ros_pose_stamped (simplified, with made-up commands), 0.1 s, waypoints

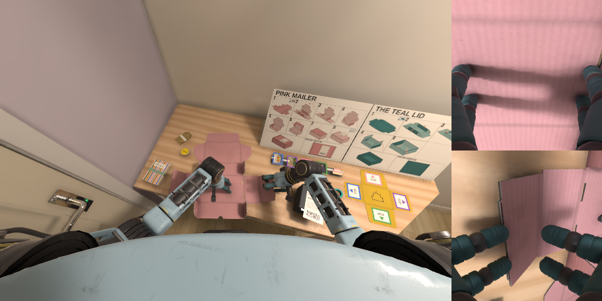R 350 -198 40, 1 42 -91, 1 91 42, 27, tips 18 -23 110, 19 20 109, -19 20 109, -19 -23 110. L 354 45 15, 0 0 -100, 1 100 0, 112, tips 19 66 131, 19 -66 131, -19 -66 131, -19 66 131. Base. Head 0 60. Camera 115 -3 775, 50 0 -86, 0 -100 0
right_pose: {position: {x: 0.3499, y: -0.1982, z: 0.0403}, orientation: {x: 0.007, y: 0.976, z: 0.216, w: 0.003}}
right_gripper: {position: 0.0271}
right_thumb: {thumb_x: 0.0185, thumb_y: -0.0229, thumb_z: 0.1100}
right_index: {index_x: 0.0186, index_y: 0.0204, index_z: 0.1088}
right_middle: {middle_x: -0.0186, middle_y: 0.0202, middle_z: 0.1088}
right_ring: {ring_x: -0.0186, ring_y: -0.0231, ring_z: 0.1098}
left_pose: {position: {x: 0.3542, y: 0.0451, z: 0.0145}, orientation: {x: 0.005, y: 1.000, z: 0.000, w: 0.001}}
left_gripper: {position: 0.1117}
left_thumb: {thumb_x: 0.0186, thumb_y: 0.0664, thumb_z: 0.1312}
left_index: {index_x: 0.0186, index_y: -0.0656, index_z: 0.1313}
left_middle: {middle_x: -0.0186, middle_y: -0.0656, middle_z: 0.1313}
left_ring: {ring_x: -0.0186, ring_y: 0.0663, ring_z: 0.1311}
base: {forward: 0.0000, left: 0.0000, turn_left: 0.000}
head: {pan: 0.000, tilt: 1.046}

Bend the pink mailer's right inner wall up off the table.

right_pose: {position: {x: 0.3494, y: -0.2192, z: 0.0053}, orientation: {x: 0.008, y: 0.976, z: 0.218, w: 0.001}}
right_gripper: {position: 0.0227}
right_thumb: {thumb_x: 0.0185, thumb_y: -0.0178, thumb_z: 0.1087}
right_index: {index_x: 0.0186, index_y: 0.0206, index_z: 0.1089}
right_middle: {middle_x: -0.0186, middle_y: 0.0205, middle_z: 0.1089}
right_ring: {ring_x: -0.0186, ring_y: -0.0193, ring_z: 0.1089}
left_pose: {position: {x: 0.3534, y: 0.0465, z: 0.0056}, orientation: {x: 0.009, y: 1.000, z: -0.003, w: -0.001}}
left_gripper: {position: 0.1010}
left_thumb: {thumb_x: 0.0186, thumb_y: 0.0613, thumb_z: 0.1330}
left_index: {index_x: 0.0186, index_y: -0.0606, index_z: 0.1333}
left_middle: {middle_x: -0.0186, middle_y: -0.0612, middle_z: 0.1332}
left_ring: {ring_x: -0.0186, ring_y: 0.0586, ring_z: 0.1332}
base: {forward: 0.0007, left: 0.0003, turn_left: 0.000}
head: {pan: 0.000, tilt: 1.041}
